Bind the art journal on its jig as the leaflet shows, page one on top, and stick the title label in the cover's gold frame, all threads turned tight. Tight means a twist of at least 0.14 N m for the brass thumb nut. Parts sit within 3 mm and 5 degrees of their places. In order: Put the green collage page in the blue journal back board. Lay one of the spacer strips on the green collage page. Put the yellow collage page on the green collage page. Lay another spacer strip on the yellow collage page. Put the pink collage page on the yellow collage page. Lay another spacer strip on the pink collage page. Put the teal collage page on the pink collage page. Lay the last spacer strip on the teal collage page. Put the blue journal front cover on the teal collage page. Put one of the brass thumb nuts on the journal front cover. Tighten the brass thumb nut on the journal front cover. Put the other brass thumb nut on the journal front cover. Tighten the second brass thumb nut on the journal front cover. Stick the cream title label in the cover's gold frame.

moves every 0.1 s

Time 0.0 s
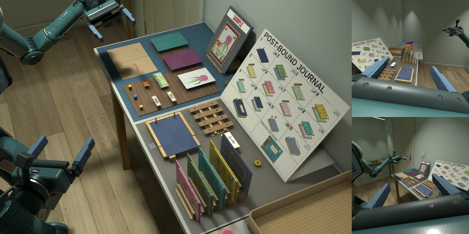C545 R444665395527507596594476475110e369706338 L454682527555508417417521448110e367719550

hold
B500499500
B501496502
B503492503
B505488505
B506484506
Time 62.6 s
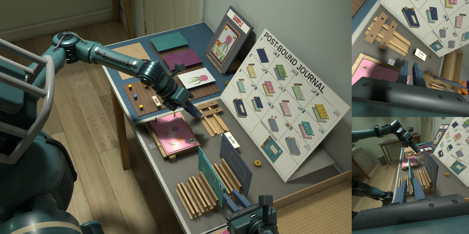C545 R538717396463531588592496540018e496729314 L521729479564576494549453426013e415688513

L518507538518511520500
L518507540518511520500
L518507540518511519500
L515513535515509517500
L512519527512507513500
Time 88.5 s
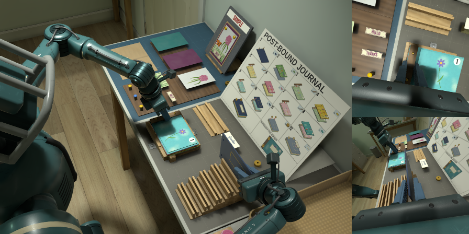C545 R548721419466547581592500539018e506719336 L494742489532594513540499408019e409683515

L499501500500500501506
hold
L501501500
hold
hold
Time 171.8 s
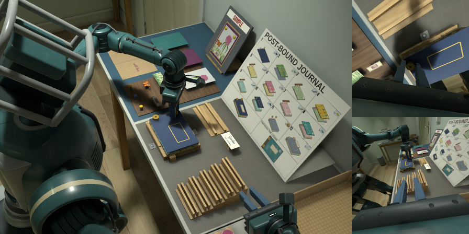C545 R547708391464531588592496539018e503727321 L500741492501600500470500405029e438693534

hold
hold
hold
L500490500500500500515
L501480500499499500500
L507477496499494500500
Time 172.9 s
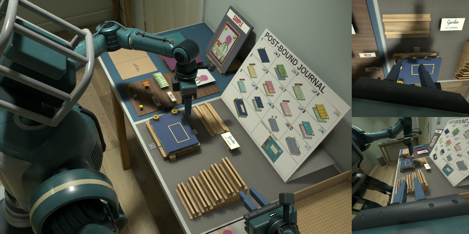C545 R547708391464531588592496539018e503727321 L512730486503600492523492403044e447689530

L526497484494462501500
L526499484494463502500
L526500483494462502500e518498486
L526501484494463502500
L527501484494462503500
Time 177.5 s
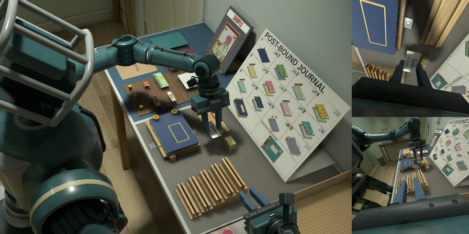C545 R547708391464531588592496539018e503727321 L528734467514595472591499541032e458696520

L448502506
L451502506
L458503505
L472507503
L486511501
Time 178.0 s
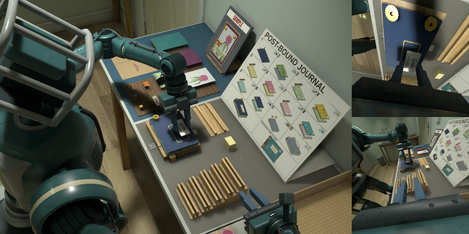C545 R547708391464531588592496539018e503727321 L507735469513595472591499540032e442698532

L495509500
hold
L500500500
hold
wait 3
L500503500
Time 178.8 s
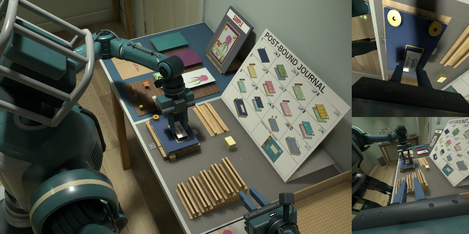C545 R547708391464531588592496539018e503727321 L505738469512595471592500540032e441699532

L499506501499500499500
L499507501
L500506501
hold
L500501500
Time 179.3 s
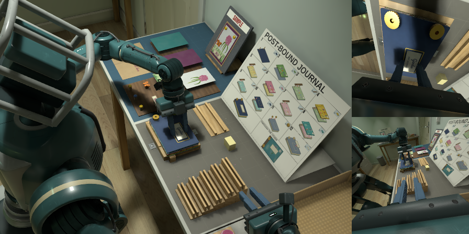C545 R547708391464531588592496539018e503727321 L504741470513595471592500540032e440700532

hold
hold
L500500500500500500506
hold
hold
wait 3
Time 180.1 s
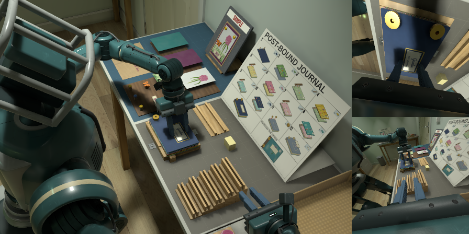C545 R547708391464531588592496539018e503727321 L504741470513595471592500540038e440700532

L500497500
L500494500
L500495500
L500498500
hold
hold
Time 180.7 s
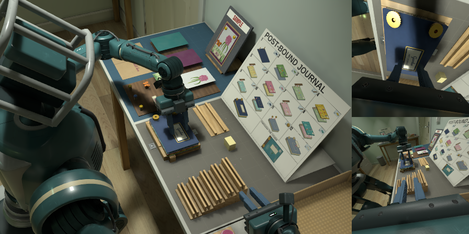C545 R547708391464531588592496539018e503727321 L504739470513595471592500540038e440700532

L500500500500500500471
hold
hold
hold
hold
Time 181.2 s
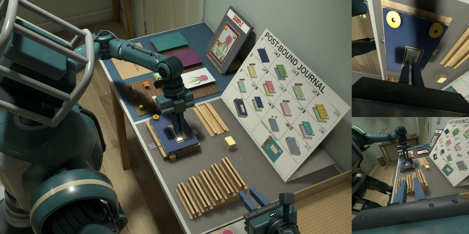C545 R547708391464531588592496539018e503727321 L504739470513595471592500540007e440700532

hold
L500501500
L500502500
L500504500
L500505500
L500505500
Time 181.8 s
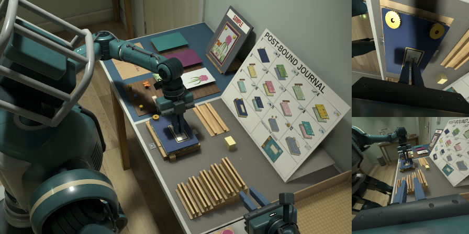C545 R547708391464531588592496539018e503727321 L504740470513595471592500540007e440700532

L500505500
L500507500
L500509500
L500511500
hold
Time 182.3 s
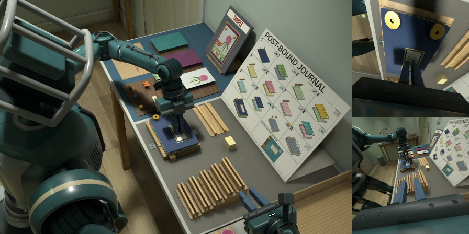C545 R546708391464531588592496539018e503727321 L504740470514594470592499540007e440701532

hold
hold
R501500501500500500532 L500501500500500501540
L500490500500500501540
L497476500500500500537
L493465501
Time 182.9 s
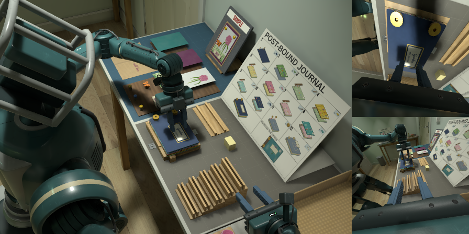C545 R547708391464531588592496539042e503727321 L503734470514595471592499540036e440699532

L488462502
L483462502e492481507
L480461503e492479506
L479461503e490481507
L482466502
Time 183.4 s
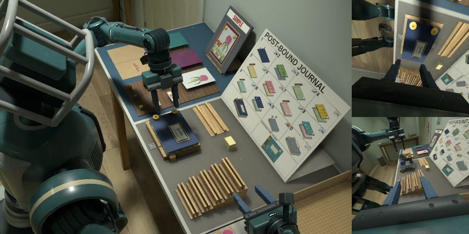C545 R547708391464531588592496539050e503727321 L494713471514595471592499540050e437689536

L485471502
L489480502
L493488501
L498495500
hold
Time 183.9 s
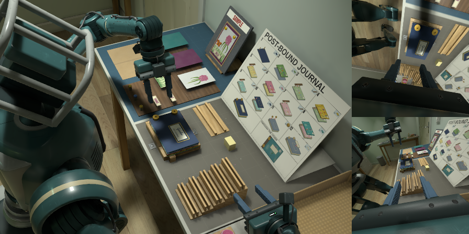C545 R547708391464531588592496539050e503727321 L490706472514595471592499540050e435685536

L500500500
hold
hold
hold
hold
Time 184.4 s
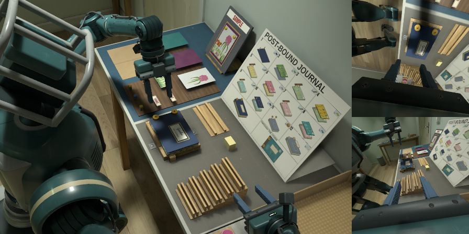C545 R547708391464531588592496539050e503727321 L490706472514595471592499540050e435684536

hold
hold
hold
hold
hold
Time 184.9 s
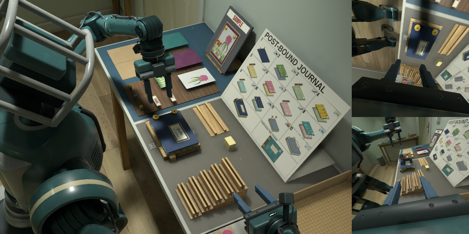C545 R547708391464531588592496539050e503727321 L490706472514595471592499540050e435684536

done
